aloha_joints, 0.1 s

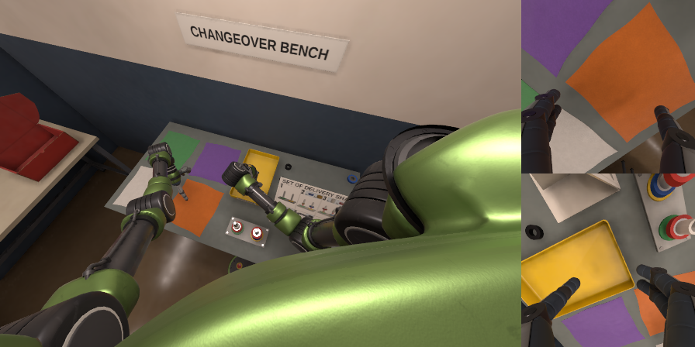R joints -28 -1 103 -40 -98 -100, 449 -105 172, -1 1 -100, -50 87 1, 79, tips 0 -48 145, 12 47 146, -12 48 147. L joints 0 39 37 0 -116 0, 599 221 123, 0 0 -100, -100 0 0, 126, tips 0 75 145, 12 -74 147, -12 -74 147. Torso joints 845. Base. Head -22 62. Camera 94 -23 981, 43 -18 -88, -37 -93 0
[0.000, 0.680, 0.641, 0.000, -2.019, 0.000, 1.00, 0.000, 0.075, 0.145, 0.012, -0.074, 0.147, -0.012, -0.074, 0.147, -0.485, -0.014, 1.797, -0.698, -1.709, -1.737, 0.62, 0.000, -0.048, 0.145, 0.012, 0.047, 0.146, -0.012, 0.048, 0.147, 0.845, 0.000, 0.000, 0.000, -0.383, 1.083]

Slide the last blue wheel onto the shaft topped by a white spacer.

[0.000, 0.679, 0.642, 0.000, -2.019, 0.000, 1.00, 0.000, 0.075, 0.145, 0.012, -0.074, 0.147, -0.012, -0.074, 0.147, -0.341, 0.046, 1.727, -0.700, -1.682, -1.744, 0.63, 0.000, -0.048, 0.146, 0.012, 0.047, 0.146, -0.012, 0.048, 0.147, 0.845, 0.000, 0.000, 0.000, -0.383, 1.083]
